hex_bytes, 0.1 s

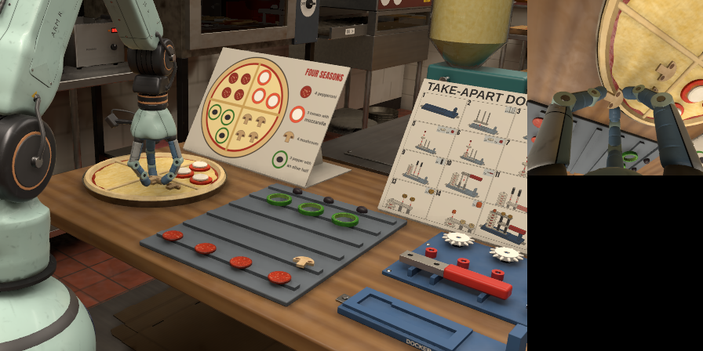R -213 439 1231, 0 100 0, 66 0 75, 26, tips 0 -22 146, 18 10 145, -18 10 145. Base. Camera 500, 1 33 94, 100 -3 0

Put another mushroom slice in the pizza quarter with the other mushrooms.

8E18138187F67FB81BEB8800800800800800800800800800800800800
